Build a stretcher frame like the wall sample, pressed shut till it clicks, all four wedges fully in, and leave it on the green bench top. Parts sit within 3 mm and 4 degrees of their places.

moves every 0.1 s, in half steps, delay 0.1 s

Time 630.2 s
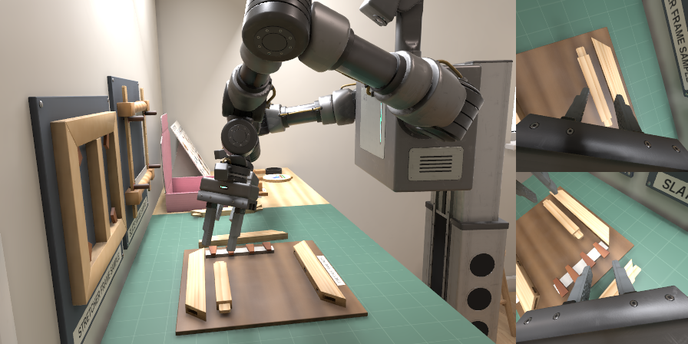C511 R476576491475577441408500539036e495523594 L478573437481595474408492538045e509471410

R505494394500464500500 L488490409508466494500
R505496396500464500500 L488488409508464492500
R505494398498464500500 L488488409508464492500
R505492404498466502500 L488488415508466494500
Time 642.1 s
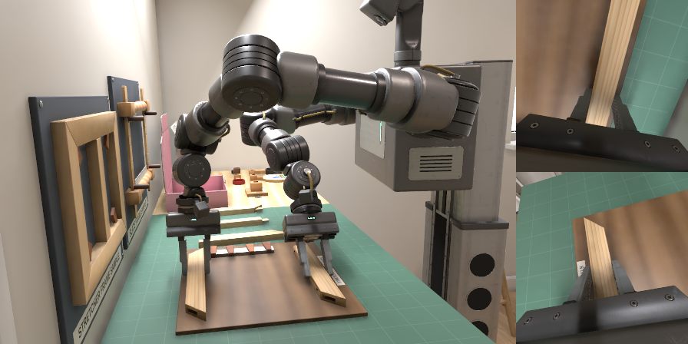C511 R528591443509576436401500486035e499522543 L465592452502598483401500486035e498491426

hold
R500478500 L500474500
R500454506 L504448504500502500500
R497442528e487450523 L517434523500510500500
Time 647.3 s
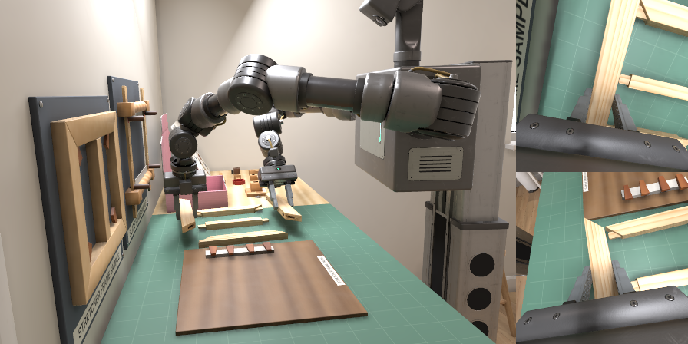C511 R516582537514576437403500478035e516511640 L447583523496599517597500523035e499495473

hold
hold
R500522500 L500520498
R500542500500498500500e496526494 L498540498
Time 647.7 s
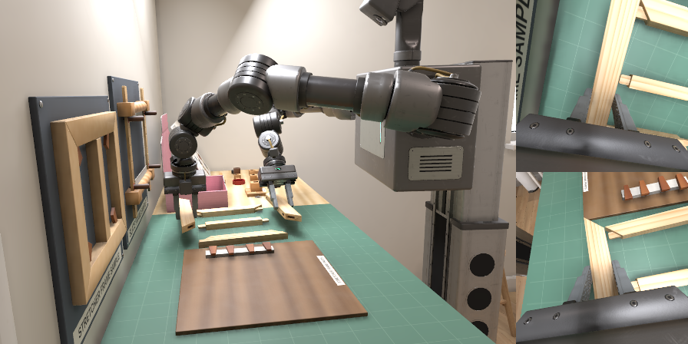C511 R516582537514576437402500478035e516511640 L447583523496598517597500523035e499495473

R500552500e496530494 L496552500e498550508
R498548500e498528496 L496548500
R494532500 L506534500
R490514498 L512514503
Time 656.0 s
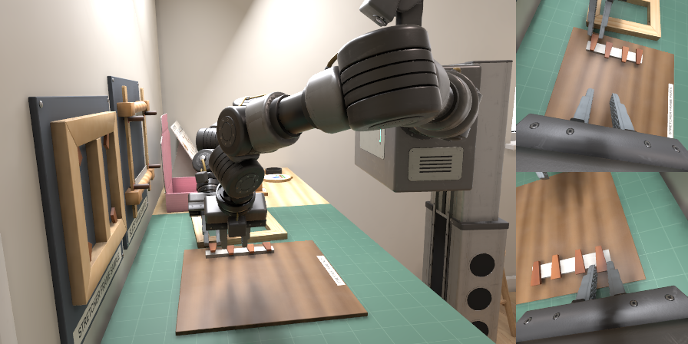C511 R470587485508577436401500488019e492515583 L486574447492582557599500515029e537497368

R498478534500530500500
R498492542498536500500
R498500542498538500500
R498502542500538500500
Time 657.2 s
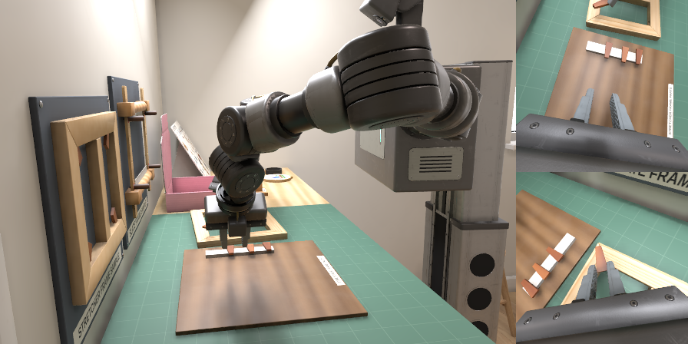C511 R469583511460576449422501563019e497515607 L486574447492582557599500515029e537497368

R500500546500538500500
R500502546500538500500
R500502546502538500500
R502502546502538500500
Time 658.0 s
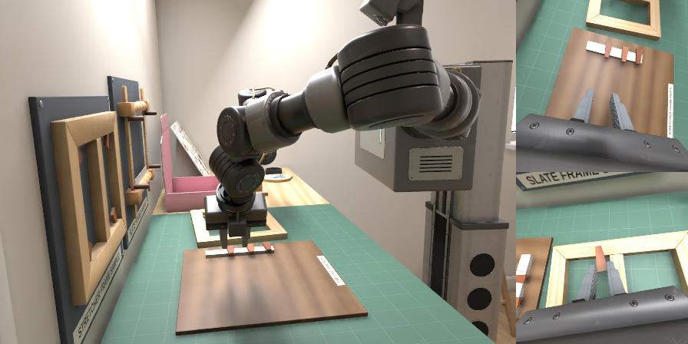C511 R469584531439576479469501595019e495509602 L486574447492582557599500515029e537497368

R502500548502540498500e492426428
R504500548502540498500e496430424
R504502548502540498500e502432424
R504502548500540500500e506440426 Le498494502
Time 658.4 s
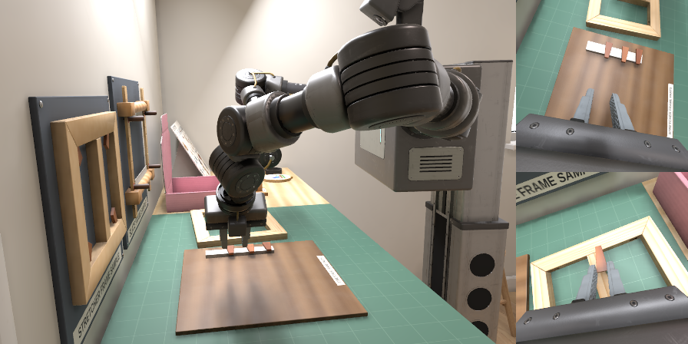C511 R469584541436576498497500600019e493495588 L486574447492582557599500515029e537497368

R504502548500538500500e507454434
R504512544502534500500e502482450
R504526536502530498500e498512466
R499538522500518498500e495530482
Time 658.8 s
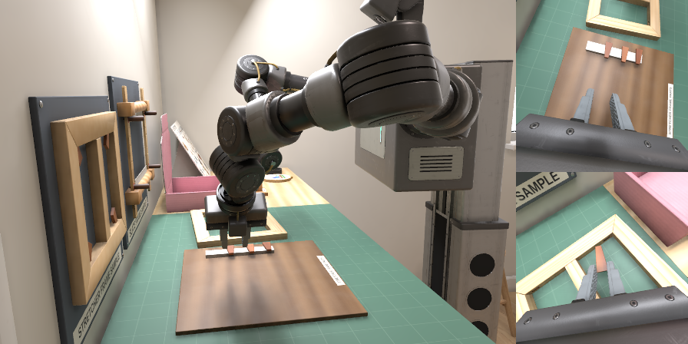C511 R470586551437576515523500597019e494486575 L486574447492582557599500515029e537496368

R491546512500506500500e492540498
R482532507
R478512507
R486500505
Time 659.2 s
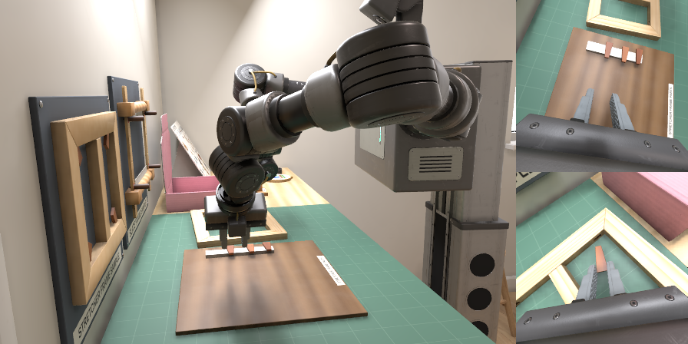C511 R467593554438576519529500596019e493492574 L486574447492582557599500515029e537496368

R496500502
hold
hold
R496498502
R490498504
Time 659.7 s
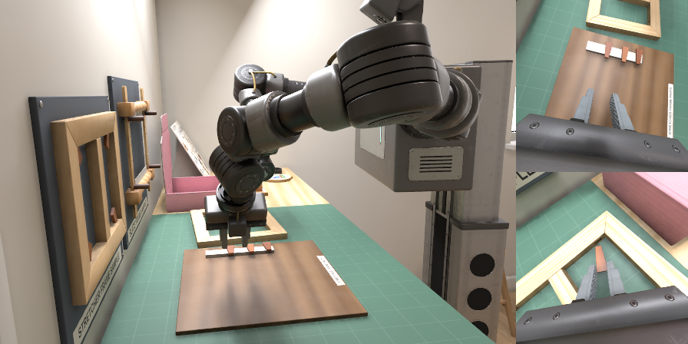C511 R466593554438576518528500596019e493493576 L486574447492582557599500515029e537496368

R486500505
R486502505
R486500505
R486498505
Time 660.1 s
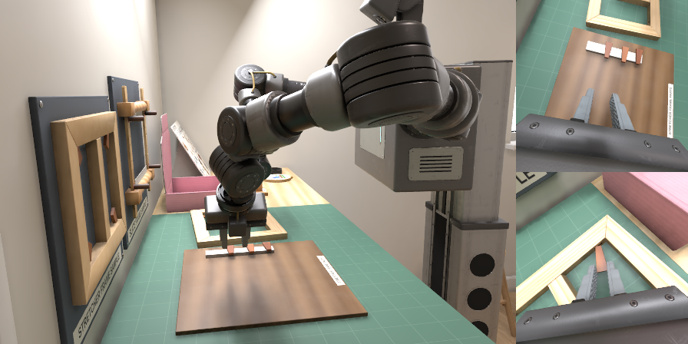C511 R463593555438576518528500596019e493493579 L486574447492582557599500515029e537496368

R486498505
R488500503
hold
hold
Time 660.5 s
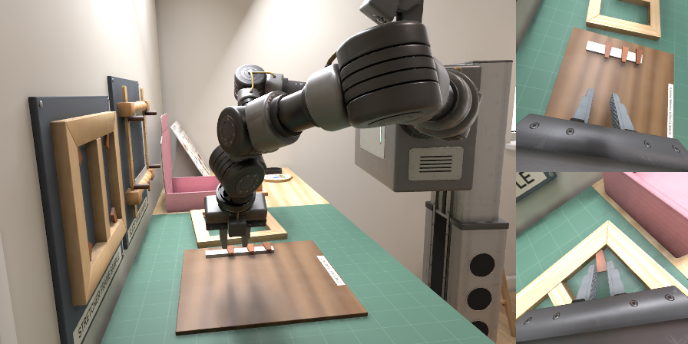C511 R460593556438577518528500596019e493493581 L486574447492582557599500515029e537496368

hold
R500500500500500500510
hold
hold
hold
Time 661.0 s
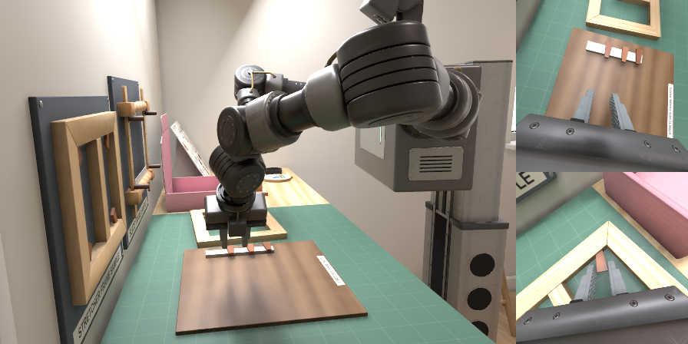C511 R460593556438577518528500596028e493493581 L486574447492582557599500515029e537496368

hold
hold
R502486500
R504460500
R511442488496504498500
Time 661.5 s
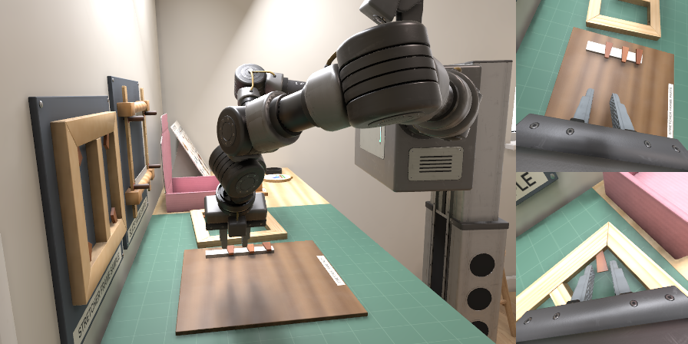C511 R460591556438577518528500596029e493492581 L486574447492582557599500515029e537496368

R522440469492512494500
R526454453489520487500
R527478439485524485500e508470458
R529494433483526483500e504488458
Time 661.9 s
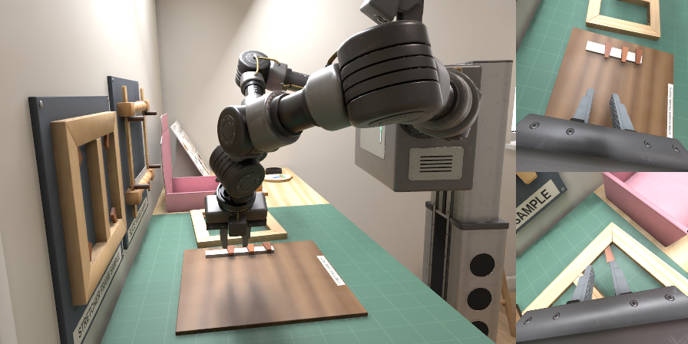C511 R465580549445581519538504592029e496482579 L486574447492582557599500515029e537496368

R531500433481528483500e502498462
R531500433481528483500
R529498433481528483500
R529498431481528483500
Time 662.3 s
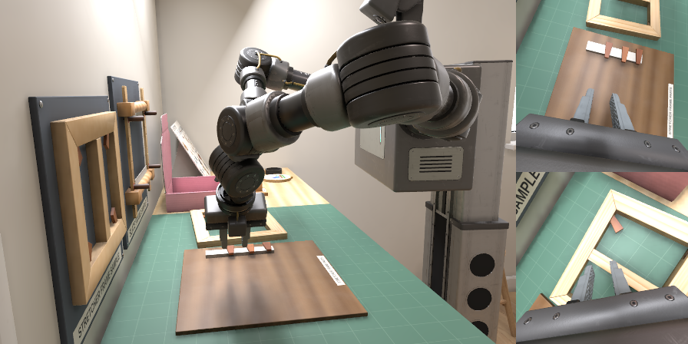C511 R471580534459590517557511581029e496480570 L486574447492582557599500515029e537496368

R529498431481528483500
R529498431483526483500
R529498431483526483500e506496466
R531498433481528485500e508490466
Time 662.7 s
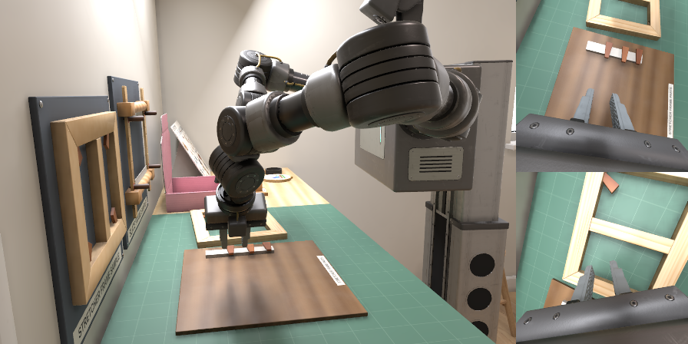C511 R478579519474596511574512566029e496483564 L486574447492582557599500515029e537496368

R529496431481528485500e503502478
R529496429481528483500e501512478
R529498431481526483500
R529496431481526483500
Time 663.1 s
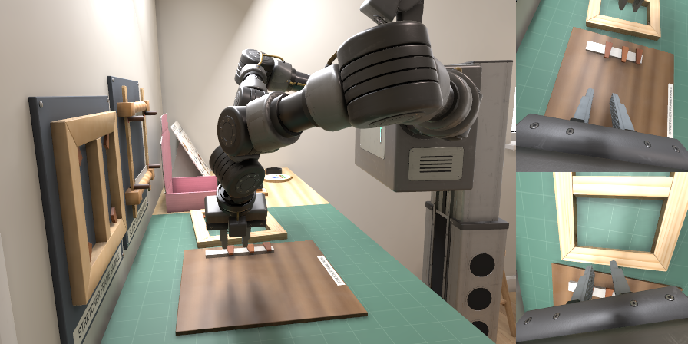C511 R484579504487599502588510547029e497483558 L486574447492582557599500515029e537496368

R529496431481528483500
R527496431483528485500
R527496435483524485500
R523496445485520487500
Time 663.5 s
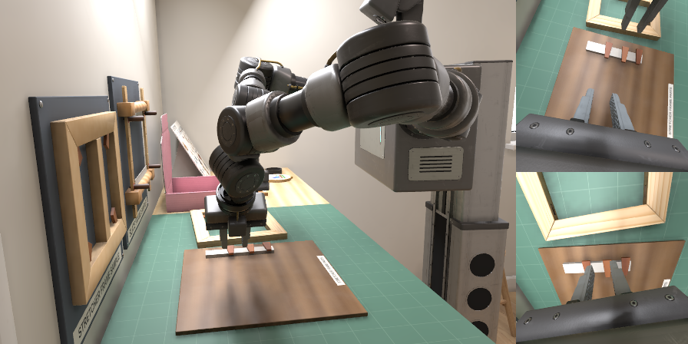C511 R490578489498599490596504527029e497488554 L486574447492582557599500515029e537496368

R514498461488516491500
R509498476494510494500
hold
hold
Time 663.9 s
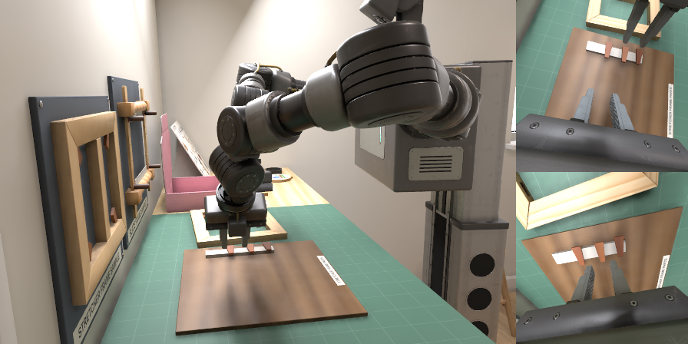C511 R493577481503599483598500517029e496492552 L486574447492582557599500515029e537496368

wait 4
R500500502
hold
hold
R502500500
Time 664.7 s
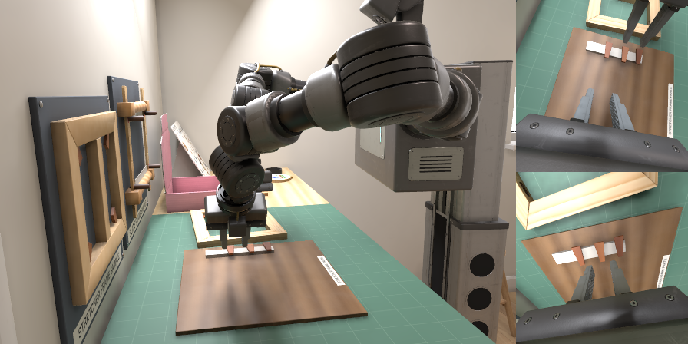C511 R493577482503599483598500518029e496492552 L486574447492582557599500515029e537496368

R502502502
R499516512498502500500
R497532522498504500500
R497542526500506500500
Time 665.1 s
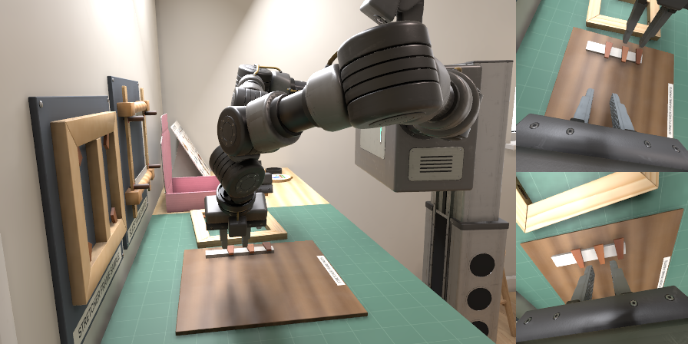C511 R493580483503598483599500517029e496493553 L486574447492582557599500515029e537496368

R497544524
R497540516500502500500e496524508
R500532508e498518502
R500524504e498514502
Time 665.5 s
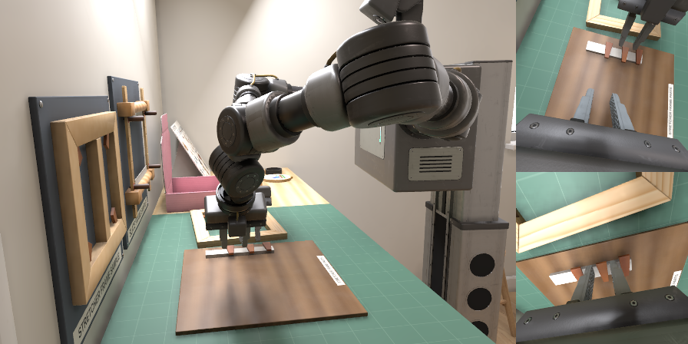C511 R492589487503598483599500514029e494499557 L486574447492582557599500515029e537496368

R500516502
hold
hold
R500498500500500500471
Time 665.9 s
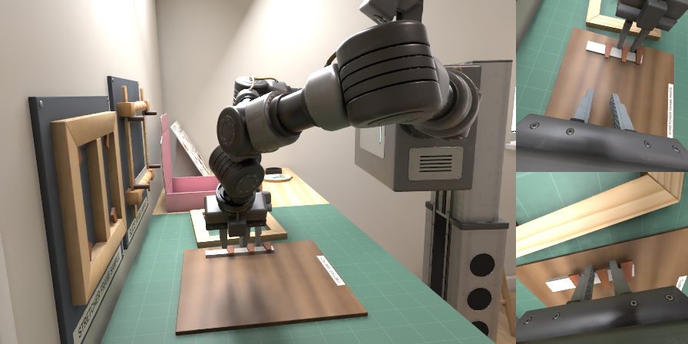C511 R493592488503598483599500514029e494501557 L486574447492582557599500515029e537496368

hold
hold
hold
hold
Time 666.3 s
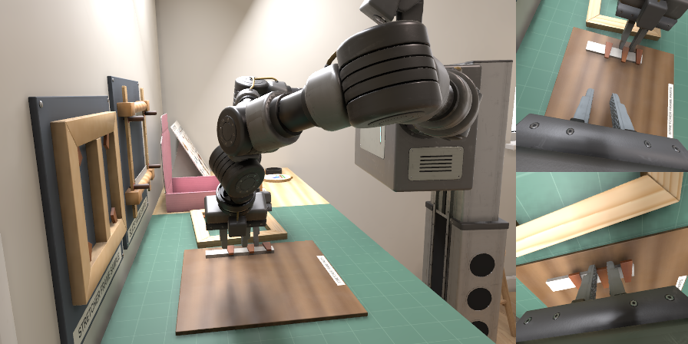C511 R493591488503598483599500514018e494501557 L486574447492582557599500515029e537496368

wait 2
R500474504500498500500 L497502526500502500500
R500452508500492500500 L491504554
R497458522500480500500 L488506582
R496480534500470500500 L485506597500502500500
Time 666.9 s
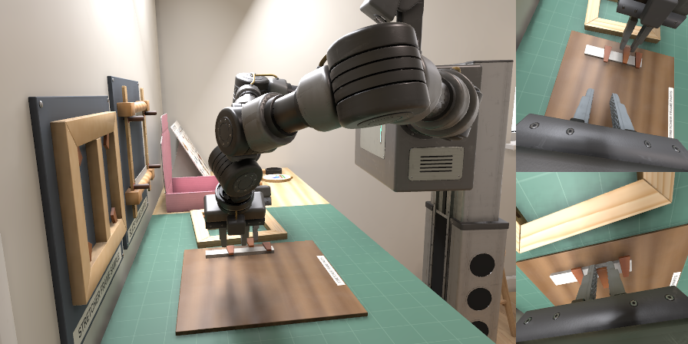C511 R492586488503598483599500516018e494497558 L485575452492582557599500514029e533496371

R494494538500464500500 L485506599
R494500540500462500500 L486506589500502500500e439498565
R494502538500462500500 L491504570
R494500538500462500500 L494502548
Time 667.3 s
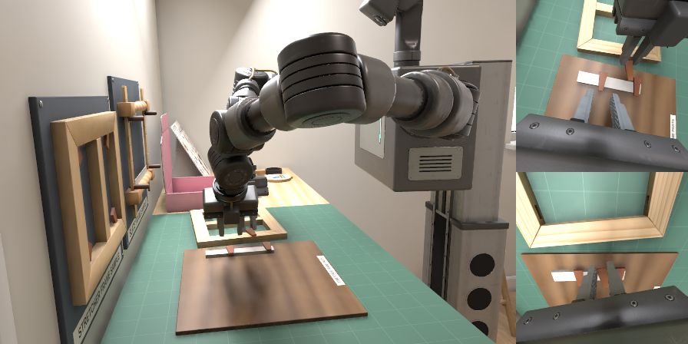C511 R491584496507598484591500540018e494494564 L482576472493582557599499512029e519496383

R496500538500464500500e501482522 L497502526
R496500538500464500500
R494500540502462500500
R494502540502462500500
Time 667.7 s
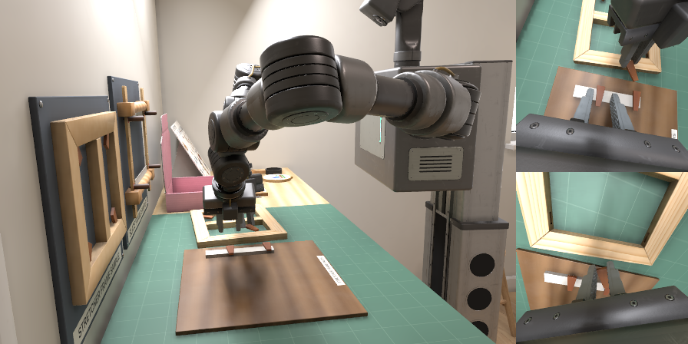C511 R490584504511598486577500564018e494491569 L481577479493582557599500512029e514496389

R494502540500462500500
R494500540500464500500
R492500540500464500500
R494500538500462500500
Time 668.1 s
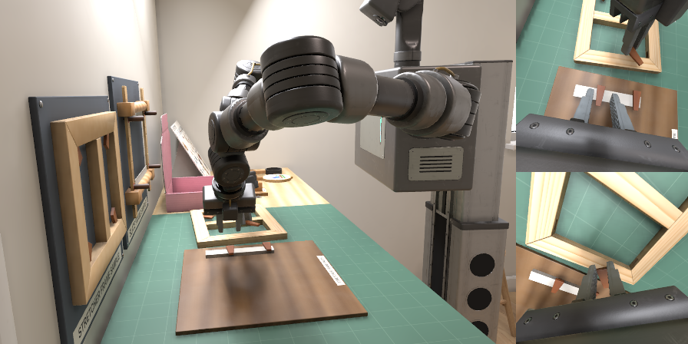C511 R489584513514598490556500583018e494488574 L481577479493582557599500512029e514496388

R494502540500462500500
R494500540500462500500
R494500540500462500500
R494500540500462500500
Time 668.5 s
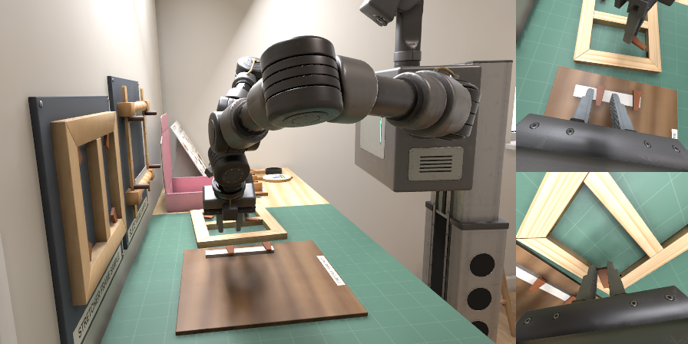C511 R487584521517598494530500595018e494486577 L481577479493582557599500512029e514496388

R494502540502464500500e506480506
R492500538502464500500
R492500538500462500500
R492500540500462500500
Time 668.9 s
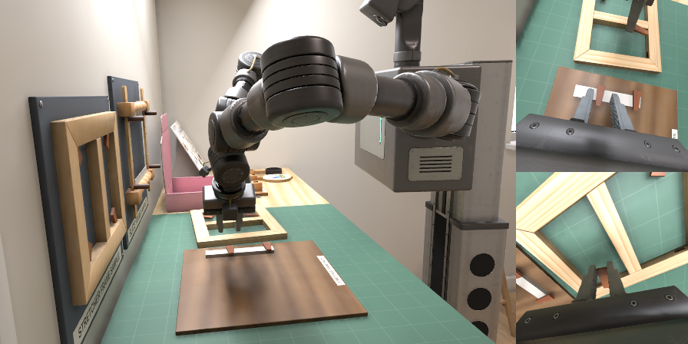C511 R486585530517598500503500600018e496482578 L481577479493582557599500512029e514496388

R492502542500464500500
R492502540500462500500e501496514
R494500538500462500500e501500522
R494500540500462500500e501500520
